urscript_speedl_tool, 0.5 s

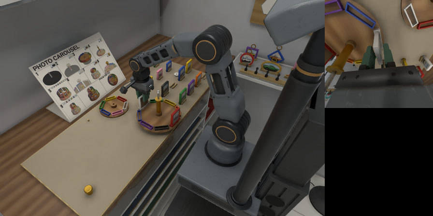R -97 663 776, 0 100 0, -81 0 59, 24. Base. Camera 770, -1 69 72, 100 1 0

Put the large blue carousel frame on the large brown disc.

speedl(in_tool([0.000, 0.000, -0.016, 0.00, 0.00, 0.00]), a=5)
rq_move(182)
set_base([0.000, 0.000, 0.000])
